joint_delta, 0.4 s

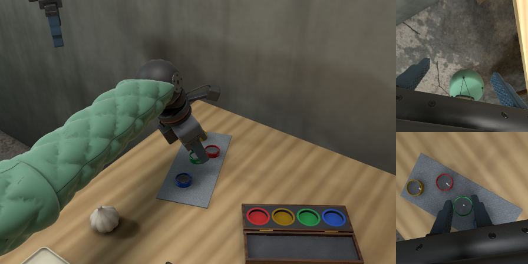R joints 87 23 -92 73 -108 68 -137, 1024 -51 49, 39 7 -92, 17 -98 0, 34. L joints 99 50 -88 104 97 -97 55, 773 251 232, 0 0 -100, 0 -100 0, 110. Torso joints 571. Camera 814 -754 647, 23 77 -60, 96 -29 0

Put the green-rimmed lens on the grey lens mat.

R497499499497499497499466
